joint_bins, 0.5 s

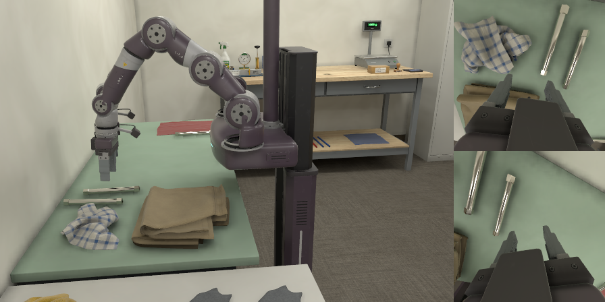R joints -11 47 -1 90 -2 40 -22, 530 -106 282, 4 -1 -100, 56 -83 4, 56. L joints -8 39 1 105 -1 31 6, 488 131 289, 8 0 -100, -5 -100 0, 70. Torso joints 718. Base. Camera 186 1350 759, -6 -94 -32, -100 7 -2

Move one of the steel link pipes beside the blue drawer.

115 138 129 117 130 130 207 144 137 141 124 110 132 144 113 173 128 128 128 128
